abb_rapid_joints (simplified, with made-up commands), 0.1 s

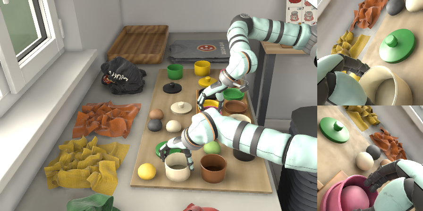R joints 117 32 -82 99 96 -102 127, 546 59 89, 0 0 -100, 100 0 0, 40, tips 13 13 105, 20 66 105, 5 65 106. L joints 86 79 -66 90 106 -59 23, 650 305 59, 0 0 -100, -91 42 0, 77, tips 12 5 105, 20 -84 105, 5 -84 105. Torso joints 119. Base. Camera 603 987 690, 12 -84 -53, -99 -11 -5
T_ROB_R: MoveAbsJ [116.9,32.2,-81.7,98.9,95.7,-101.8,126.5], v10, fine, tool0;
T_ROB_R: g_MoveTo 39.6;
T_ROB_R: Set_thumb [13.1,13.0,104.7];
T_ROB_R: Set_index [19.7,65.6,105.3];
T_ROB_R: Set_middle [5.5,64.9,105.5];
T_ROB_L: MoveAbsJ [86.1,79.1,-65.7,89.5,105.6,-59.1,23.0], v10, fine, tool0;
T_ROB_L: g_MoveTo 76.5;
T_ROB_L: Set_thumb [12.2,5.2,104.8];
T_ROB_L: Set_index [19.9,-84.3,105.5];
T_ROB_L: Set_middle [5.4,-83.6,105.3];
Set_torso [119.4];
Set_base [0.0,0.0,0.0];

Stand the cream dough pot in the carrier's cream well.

T_ROB_R: MoveAbsJ [116.9,32.2,-81.7,98.7,95.7,-101.8,126.3], v20, fine, tool0;
T_ROB_R: g_MoveTo 44.3;
T_ROB_R: Set_thumb [13.1,10.4,104.7];
T_ROB_R: Set_index [19.7,68.0,105.4];
T_ROB_R: Set_middle [5.5,68.1,105.5];
T_ROB_L: MoveAbsJ [86.0,78.9,-65.7,89.4,105.5,-58.8,22.9], v20, fine, tool0;
T_ROB_L: g_MoveTo 60.6;
T_ROB_L: Set_thumb [13.2,-2.2,106.6];
T_ROB_L: Set_index [19.9,-78.1,106.5];
T_ROB_L: Set_middle [5.4,-80.6,105.9];
Set_base [0.0,0.2,0.0];
